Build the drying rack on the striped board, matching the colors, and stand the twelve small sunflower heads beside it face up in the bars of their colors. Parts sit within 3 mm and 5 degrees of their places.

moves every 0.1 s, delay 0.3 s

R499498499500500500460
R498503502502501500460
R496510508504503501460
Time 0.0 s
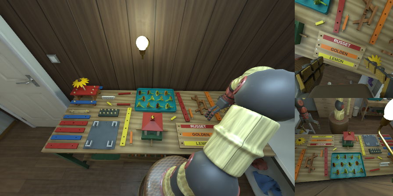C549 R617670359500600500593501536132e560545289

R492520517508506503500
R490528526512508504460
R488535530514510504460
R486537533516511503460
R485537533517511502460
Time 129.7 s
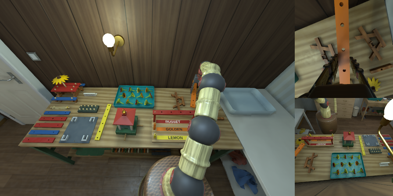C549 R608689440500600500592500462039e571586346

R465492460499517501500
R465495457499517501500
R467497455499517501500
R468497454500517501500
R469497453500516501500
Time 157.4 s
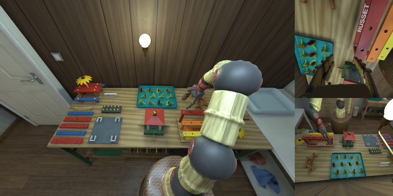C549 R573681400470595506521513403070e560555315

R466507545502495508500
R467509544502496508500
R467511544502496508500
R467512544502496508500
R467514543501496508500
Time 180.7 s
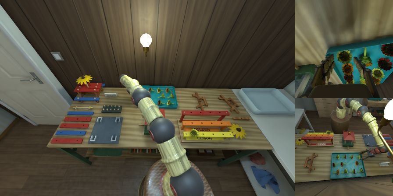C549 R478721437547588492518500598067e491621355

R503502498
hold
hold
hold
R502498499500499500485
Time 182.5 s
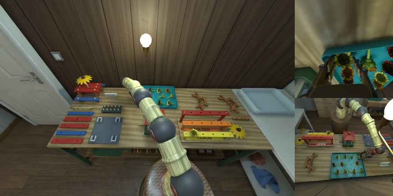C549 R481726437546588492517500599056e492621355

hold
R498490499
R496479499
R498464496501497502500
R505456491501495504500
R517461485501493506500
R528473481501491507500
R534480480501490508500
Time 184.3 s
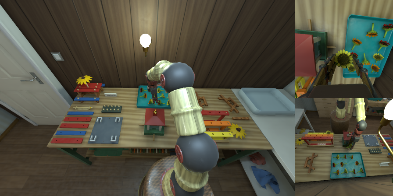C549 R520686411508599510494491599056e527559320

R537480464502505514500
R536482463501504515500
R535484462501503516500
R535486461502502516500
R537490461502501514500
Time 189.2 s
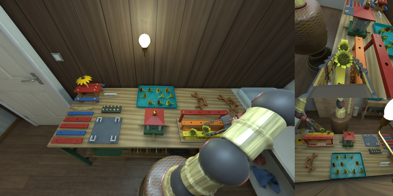C549 R606695344433574503487484598056e592568299

R500504499
R500504498
R500504498
R499504499500500499500
R499504499
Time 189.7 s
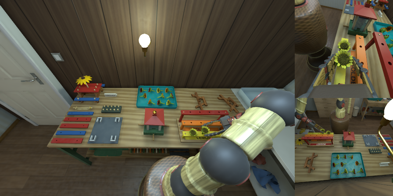C549 R606698344433574503487484598056e593570300

R499504499
R500504499
R500504499
R500504499
R499503499
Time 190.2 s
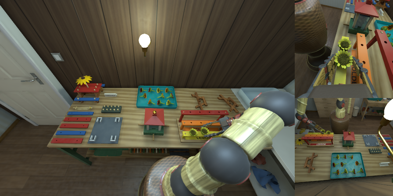C549 R606701344434575503487484598056e594571300

R499503499
R499504498
R499505498
R500504499
R500503499
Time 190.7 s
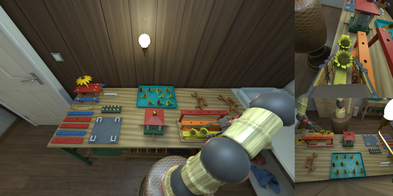C549 R606704344434575503487484598056e595573301

R499501499
Re500506500
hold
hold
R500499499500500500510
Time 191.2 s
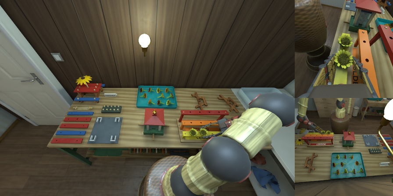C549 R606706344434575503487484598056e596575302

R500499499500500500509
hold
hold
R499498498
hold
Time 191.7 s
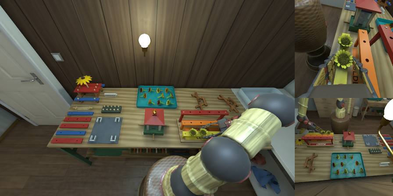C549 R606706344434575503487484598056e596575302

R500497499
R505490499
R510480499500499500505
R512468501500497501500
R507461506500496500500
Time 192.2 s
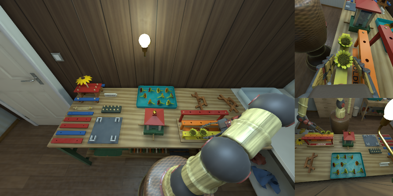C549 R607705344434575503487484598065e596574301

R492465519501495496500
R476473531502494492500
R467479537503495489500
R467482539505497486500
R469483539506498485500
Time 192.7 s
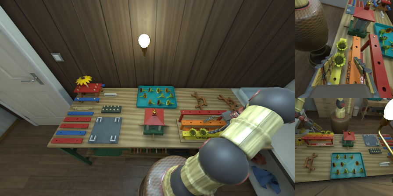C549 R604688354440580499477484596070e587566302

R469484539506499485500
R469487540506500485500
R469490541507500485500
R469492542507500485500
R468494542507501484500
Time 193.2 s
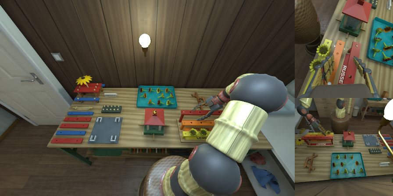C549 R589681374462592504469483594070e566555301

R468498542506502484500
R468501541506502484500
R469505542506502484500
R470508542507503484500
R470511542507503485500
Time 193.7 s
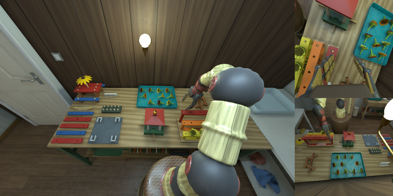C549 R572679397490598515465483592070e552552303

R470512542506503485500
R470515541505504485500
R471516541505504486500
R471517540505503488500
R471517540504503489500
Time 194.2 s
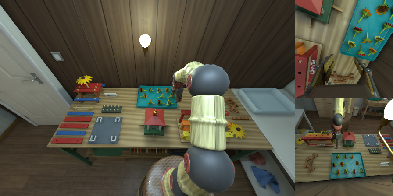C549 R556685420520595524465484592070e540559316

R472517540504503489500
R472517541503502490500
R472517541503502492500
R472517540503502493500
R472517540502502494500
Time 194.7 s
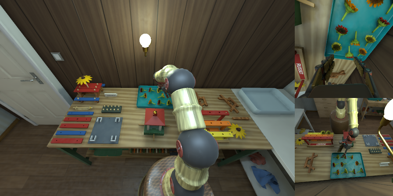C549 R540695441540588527467486593070e527576335

R473517540502501495500
R474517539502501497500
R477517535501500497500
R485517528501500498500
R495517520
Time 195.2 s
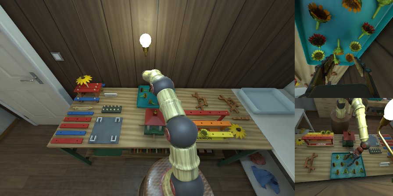C549 R525704463549583527469487594070e515600351

R503513512
R506509506
R505505502
R503502500
hold
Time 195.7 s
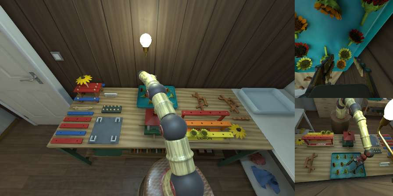C549 R521713473551582528469487594070e512615359

Re498516503
hold
hold
hold
hold
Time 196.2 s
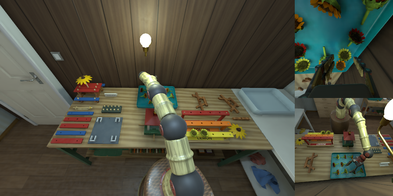C549 R522714473551581528469487594070e512617359

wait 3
R505506502500500500497
R509513505500501500500
R513520507
R513519508501501500500
R511515505
R507509503501501499500
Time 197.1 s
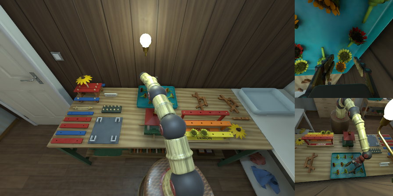C549 R525719476551582527470488595067e513623361

R504503501
R502501499500500500500
R501498499
hold
R500498498500500500486
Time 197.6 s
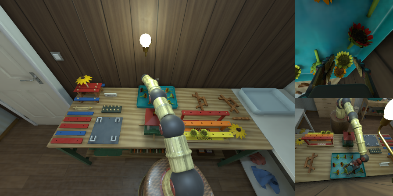C549 R528725478552581527471487595067e515630363

R500498498
hold
R501499498
hold
hold
R500498498
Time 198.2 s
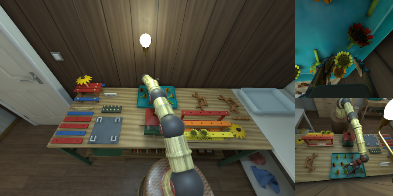C549 R528725478552581527471487595058e515630363

R500498498501500500495
hold
R500498498500500500500
hold
hold
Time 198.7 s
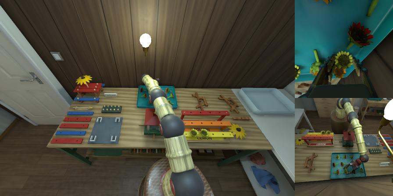C549 R528725478552581527471487595057e515629363

hold
hold
R501498498
R502498497
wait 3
R496489496
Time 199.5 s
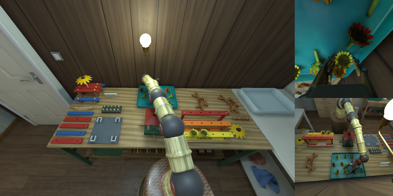C549 R529725478552581527471487595057e515629363

R492479492
R493465484500498501500
R498460474499497501500
R512462465498496503500
R525472459497495505500
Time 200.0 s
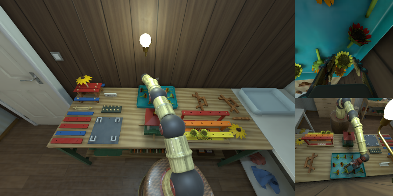C549 R527718474551581528470487594057e514620360

R533478457496496507500
R534479457495497508500
R534479458494499509500
R533479458494500510500
R532478457493501512500
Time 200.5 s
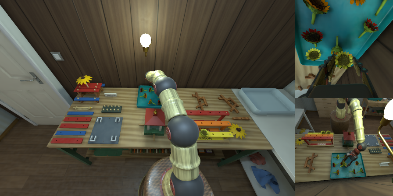C549 R536704457542586529464487592057e525588345

R533478457493502513500
R533477457493504515500
R532478457493505516500
R532478458494505515500
R532478458494505515500
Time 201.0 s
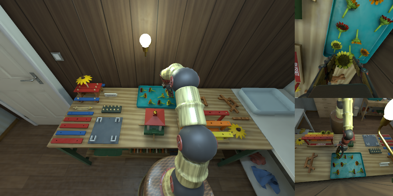C549 R554693435523595520467489594057e540569331

R532478458494506514500
R532478458495507512500
R532478457496508510500
R532477457496509509500
R533477458497510507500
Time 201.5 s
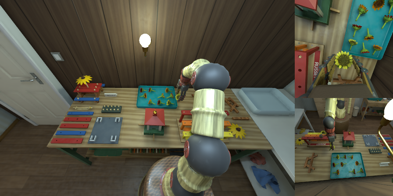C549 R571682414498600509480491597057e552558317

R534478458497511505500
R534480457497511503500
R534483457497511502500
R534489457498509503500
R534496456498507506500
